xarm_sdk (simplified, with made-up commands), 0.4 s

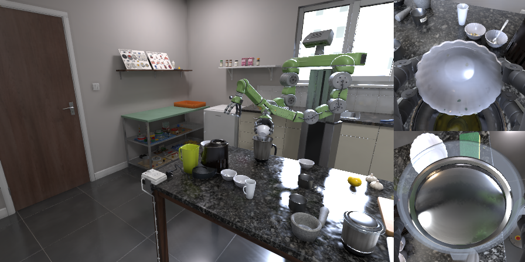R 543 -351 299, 31 -9 -95, -93 -22 -28, 126, tips 18 -77 145, 18 80 143, -18 80 143, -18 -78 144. L 548 2 239, 66 55 -51, 64 -77 0, 75, tips 18 48 147, 18 -44 147, -18 -44 147, -18 44 147. Base. Camera 1585 983 628, -45 -85 -27, -88 47 -1
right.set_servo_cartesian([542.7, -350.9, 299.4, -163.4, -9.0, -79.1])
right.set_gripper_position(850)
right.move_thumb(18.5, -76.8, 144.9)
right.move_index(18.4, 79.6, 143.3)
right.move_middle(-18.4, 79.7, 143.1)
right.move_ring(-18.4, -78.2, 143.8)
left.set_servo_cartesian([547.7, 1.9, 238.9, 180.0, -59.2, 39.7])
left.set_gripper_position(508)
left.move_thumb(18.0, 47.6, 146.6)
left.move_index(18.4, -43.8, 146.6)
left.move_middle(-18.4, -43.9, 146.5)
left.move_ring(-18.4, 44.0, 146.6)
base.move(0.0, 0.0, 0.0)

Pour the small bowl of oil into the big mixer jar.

right.set_servo_cartesian([534.6, -241.7, 321.0, -168.2, -6.8, -63.1])
right.set_gripper_position(846)
right.move_thumb(17.5, -41.8, 151.0)
right.move_index(19.4, 41.7, 152.2)
right.move_middle(-17.4, 36.7, 152.1)
right.move_ring(-17.4, -48.0, 151.8)
left.set_servo_cartesian([560.4, 11.7, 239.0, 180.0, -24.1, 39.7])
left.set_gripper_position(409)
left.move_thumb(18.4, 36.2, 146.4)
left.move_index(19.4, -24.8, 144.6)
left.move_middle(-17.4, -24.8, 144.5)
left.move_ring(-17.4, 26.2, 145.4)
base.move(0.0, 0.2, 0.0)
